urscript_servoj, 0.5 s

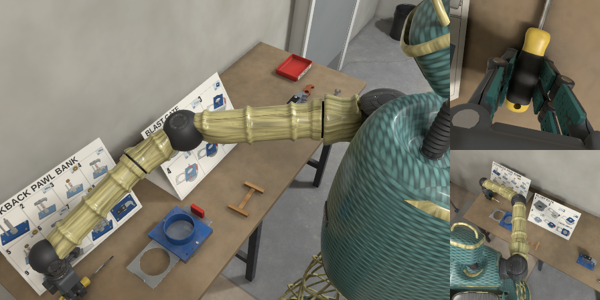R joints 81 3 71 54 -86 -70 -9, 887 118 872, -1 -1 -100, -88 48 0, 32. Torso joints 814. Base. Camera 377 542 2028, 8 -67 -74, -99 -12 0
servoj([1.4181, 0.0452, 1.2384, 0.9406, -1.4960, -1.2232, -0.1586])
rq_move(182)
set_torso([0.814])
set_base([0.000, 0.000, 0.0000])

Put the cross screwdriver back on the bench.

servoj([1.4414, 0.0632, 1.2398, 0.9768, -1.4850, -1.2189, -0.1461])
rq_move(133)
